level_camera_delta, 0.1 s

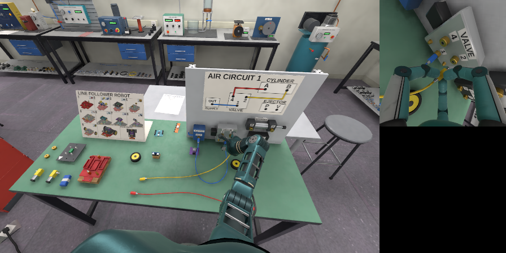R 233 674 530, 8 67 74, 89 -38 25, 11, tips 0 -15 137, 9 5 134, -13 8 137. Base. Head 41 46. Camera 772, 0 72 70, 100 0 0

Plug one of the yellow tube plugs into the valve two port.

R500501502500500500490t500505496i498500500m507496495 B500500500
